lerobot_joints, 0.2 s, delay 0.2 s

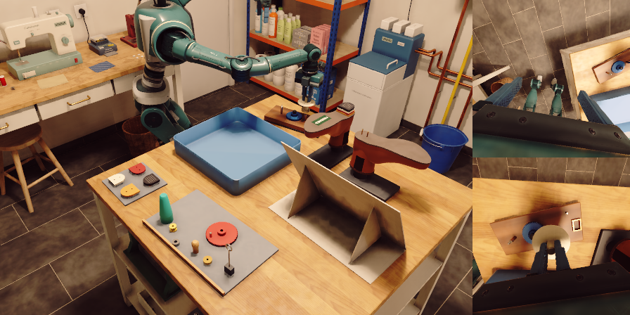R joints 76 40 -64 51 -110 97 -38, 593 -397 143, 0 -1 -100, 70 -71 1, 15. L joints 121 10 -101 64 -60 98 -126, 505 35 374, 0 0 -100, 0 -100 0, 110. Torso joints 397. Base. Camera -53 -1852 985, 18 78 -60, 98 -22 0
{"right_j1.pos": 76.4, "right_j2.pos": 40.1, "right_j3.pos": -63.5, "right_j4.pos": 51.0, "right_j5.pos": -109.7, "right_j6.pos": 96.6, "right_j7.pos": -37.5, "right_grip.pos": 13, "left_j1.pos": 121.1, "left_j2.pos": 9.9, "left_j3.pos": -101.3, "left_j4.pos": 64.5, "left_j5.pos": -60.0, "left_j6.pos": 98.4, "left_j7.pos": -126.2, "left_grip.pos": 100, "t1.pos": 397.1, "forward.pos": 0.0, "left.pos": 0.0, "turn_left.pos": 0.0}

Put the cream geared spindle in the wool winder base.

{"right_j1.pos": 74.9, "right_j2.pos": 39.5, "right_j3.pos": -63.9, "right_j4.pos": 49.7, "right_j5.pos": -109.9, "right_j6.pos": 94.4, "right_j7.pos": -38.2, "right_grip.pos": 0, "left_j1.pos": 121.1, "left_j2.pos": 9.9, "left_j3.pos": -101.3, "left_j4.pos": 64.5, "left_j5.pos": -60.0, "left_j6.pos": 98.4, "left_j7.pos": -126.2, "left_grip.pos": 100, "t1.pos": 397.2, "forward.pos": 0.0, "left.pos": 0.0, "turn_left.pos": 0.0}
